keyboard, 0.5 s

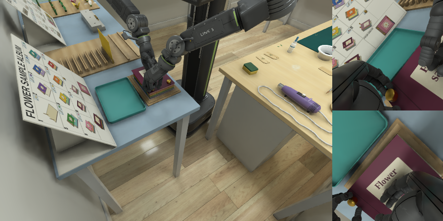R -54 482 629, 49 23 -84, -12 97 20, 18, tips 13 24 105, 20 55 105, 5 55 105, -8 34 56, -18 33 50. L -47 508 546, 3 100 1, 96 -3 27, 26, tips 13 -20 104, 19 -60 105, 4 -58 105, -8 -34 55, -18 -33 50. Base. Camera 1368, 1 77 64, 100 -1 0

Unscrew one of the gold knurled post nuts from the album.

R> a1 w1 z4 L> a1 s2 e28 x1 index 0 1 1 middle 0 0 -1 B 0 0 -0.1
